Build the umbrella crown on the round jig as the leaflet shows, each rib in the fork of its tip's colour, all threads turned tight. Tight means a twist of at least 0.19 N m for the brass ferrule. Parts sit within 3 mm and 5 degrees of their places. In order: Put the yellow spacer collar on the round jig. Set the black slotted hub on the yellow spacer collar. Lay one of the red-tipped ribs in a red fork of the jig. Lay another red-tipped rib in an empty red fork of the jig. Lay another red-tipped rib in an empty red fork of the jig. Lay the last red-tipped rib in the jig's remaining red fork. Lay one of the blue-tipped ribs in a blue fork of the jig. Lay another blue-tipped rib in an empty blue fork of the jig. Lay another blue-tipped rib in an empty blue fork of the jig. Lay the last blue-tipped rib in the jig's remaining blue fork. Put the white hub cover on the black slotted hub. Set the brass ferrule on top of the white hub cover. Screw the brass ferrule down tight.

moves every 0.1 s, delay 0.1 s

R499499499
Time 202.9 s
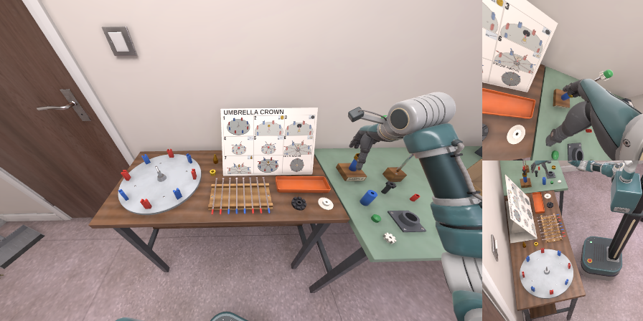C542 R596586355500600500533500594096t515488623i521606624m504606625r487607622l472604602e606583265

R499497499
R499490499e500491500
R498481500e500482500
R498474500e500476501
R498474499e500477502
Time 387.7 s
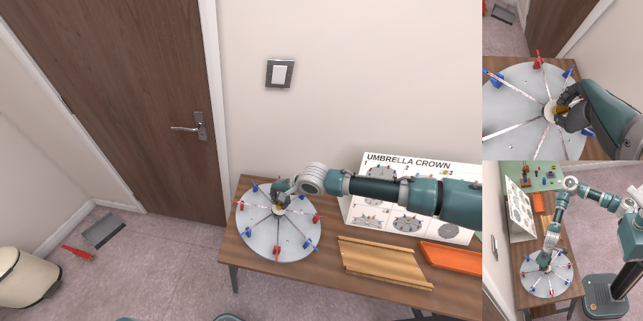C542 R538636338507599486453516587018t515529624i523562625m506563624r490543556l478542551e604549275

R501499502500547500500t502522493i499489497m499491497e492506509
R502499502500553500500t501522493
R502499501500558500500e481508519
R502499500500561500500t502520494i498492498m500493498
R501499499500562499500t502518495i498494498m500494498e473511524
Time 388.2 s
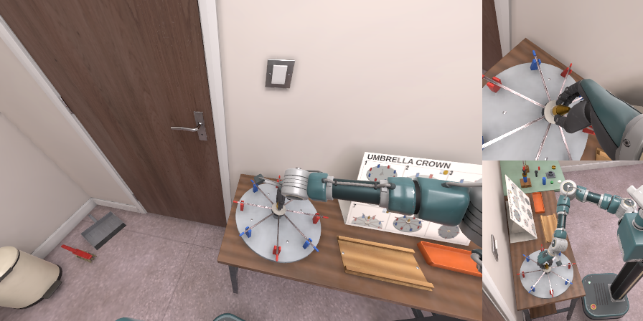C542 R539636338493599486537516592017t514529624i524560625m506562624r490543556l478542551e599552280

R501499498500562499500t503517495i498495498m500495498
R501499498499561500500t503515496i499496498m500496498e472513521
R501499497499561501500t503514496
R500499497499561500500
R499499496499561500500t503516496i499495498e480518511
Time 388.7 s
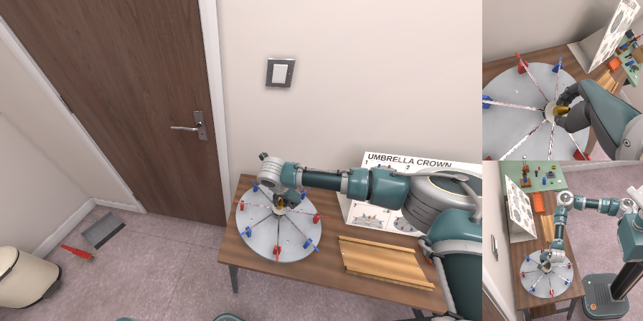C542 R540635338484599499598516513018t514528624i524561625m506562624r490543556l478542551e587557290

R499499497499551500500i499494498m500494498e484514508
R499499497499529500500t504517495
Ri499493498
hold
hold
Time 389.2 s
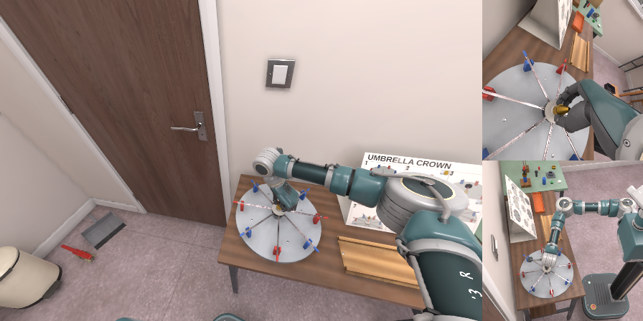C542 R539636338486599507590516458018t515529624i524561625m506563624r490543556l478542551e581564292

Rt502509498i499496499m500497499
R499499499499497500500t500501500i500499500m500499500
R499499500500486500500t500499500i500501500m500501500
R499499500500472500500t500499500i500502500m500502500
R500499501500457500500t500498500i500502500m500503500e512488494
R499500502500446500500i500503500m500503500
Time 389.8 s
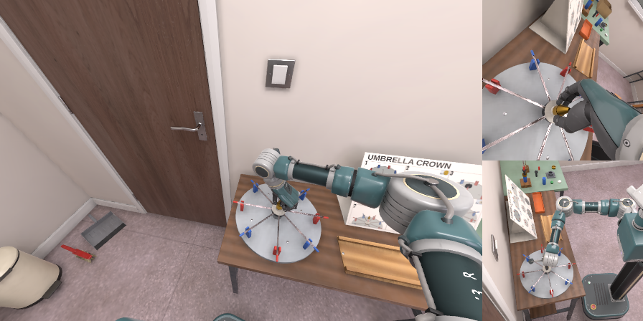C542 R539636338485599504596516476022t515526625i524562625m506564625r490543556l478542551e582563292

R499500502500441501500t499497499i500506500m500504500r500499502l500499501e523484486
R498500502499440501500m500504500r500498506l501498505
R498499502499440501500t500499500r500498504l500498504e524486482
R498499501498440500500r500497504l501498504
R497499501498440500500r500498504l500499504e523489480
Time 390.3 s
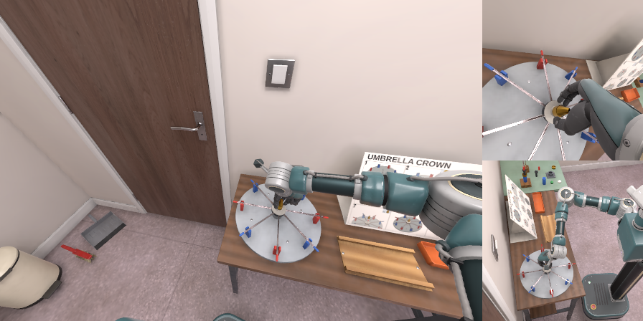C542 R539636338487598487572518567031t515523624i524569625m506569625r490541560l478540554e593555285

R497500500498440500500
R497499501498443500500i500501500
R497500500498447500500r500500502l501500502e508489491
R497500500498451500500
R497499499499454499500r500501501
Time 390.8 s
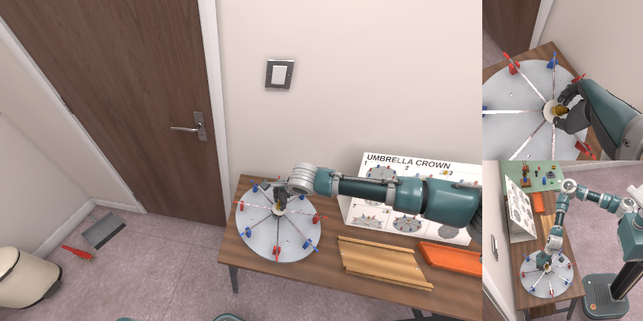C542 R539636338504598478482522596031t515524624i524570625m506570625r490539564l478539559e601551278

R497500498500455499500r500501501
R497500498500454500500
R498500497500453500500
R498500497500452500500
R499500496500448500500e495545503
